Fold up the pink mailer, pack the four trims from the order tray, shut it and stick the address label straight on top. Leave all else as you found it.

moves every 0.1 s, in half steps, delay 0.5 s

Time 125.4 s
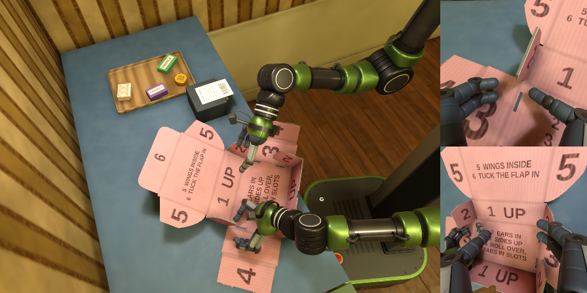C559 R511697362471594485511519598076t500453645i512546647m488546647e610668411 L503726318426567492490501599044t500531629i512470631m488470631e630668305

R534592484510502480500
R520594492506500489500 Lm500497502
R509580498
R504566501
R502550500
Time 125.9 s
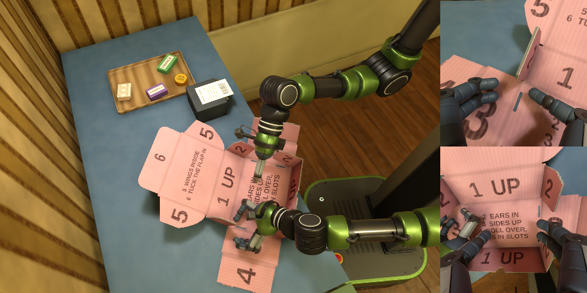C559 R522707357496600497524504597076t500453645i512546647m488546647e607667409 L502726318426567492490500599044t500531629i512470631m488470630e630668305

R502538500
R502522500
Rm500499500
R497514504498496500500
R493514505498494500500
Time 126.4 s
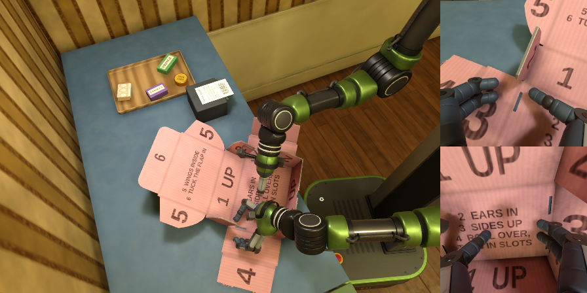C559 R525724356501600500524500597076t500453645i512546647m488546647e607667408 L502726318426567492490500599044t500531629i512470631m488470630e630668305

R484514507498488500500i500498501m500498501
R476514509498484500500
R467514514498478500500m500498501
R460514515498476500500
R456514514498474502500i500498501
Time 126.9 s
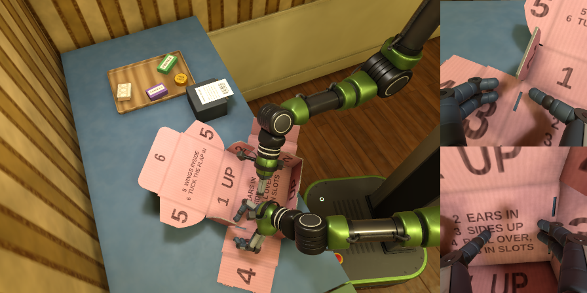C559 R524725356500600500523500597077t500453645i512547646m488547646e607667408 L503726318426567492490500599044t500531629i512470631m488470631e629668305

R455514511498472502500
R455514509498472502500
R458514508498474500500m500500501
R464514507496478499500 Lm500498501
R472514507496484499500t500501501
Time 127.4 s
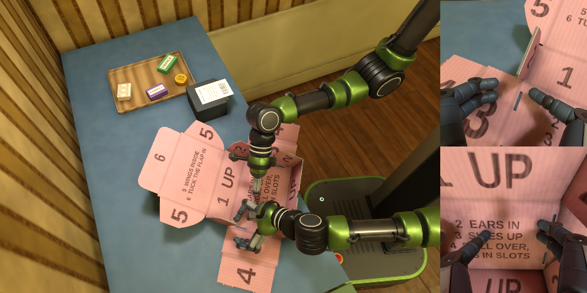C559 R518725358501600500509500600076t500452645i512546646m488545646e599665406 L503726318426567492490500599044t500531629i512470631m488470631e629668305

Rm500501501
R491516502
hold
Lm500498500
Ri500500501m500502501
